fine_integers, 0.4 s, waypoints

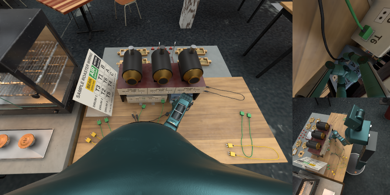R 497 -236 41, 63 -1 -78, 78 -2 63, 21, tips 0 29 107, 12 7 153, -11 6 153. Base. Head -3 60. Camera 95 -3 852, 50 -2 -87, -5 -100 0
49673,-23621,4110,18431,18052,6421,2081,0,2933,10671,1221,705,15341,-1098,634,15280,0,0,0,-496,10520

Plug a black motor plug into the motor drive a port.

50951,-23727,4257,18370,18011,6449,581,0,2929,10470,-289,-143,14494,273,-149,14506,-13,0,-4,-490,10520
